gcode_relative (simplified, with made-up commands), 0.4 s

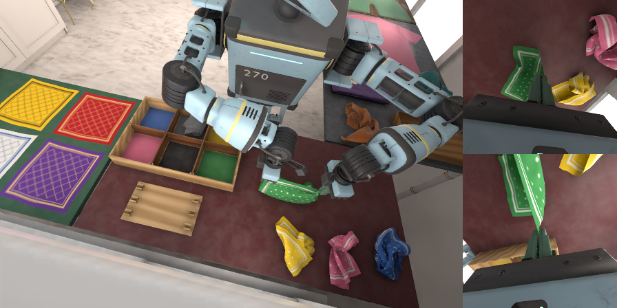R 451 63 139, -1 1 -100, 100 -1 -1, 2. L 452 270 135, 1 0 -100, 98 19 1, 2. Base. Camera 785 -43 793, -51 -4 -86, -22 97 9

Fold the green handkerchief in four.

T1 G91 G1 X27.7 Y-0.5 Z-26.6 A0.0 B0.0 C0.0 S0.0
T2 G91 G1 X27.1 Y0.3 Z-26.8 A0.0 B0.0 C0.0 S0.0
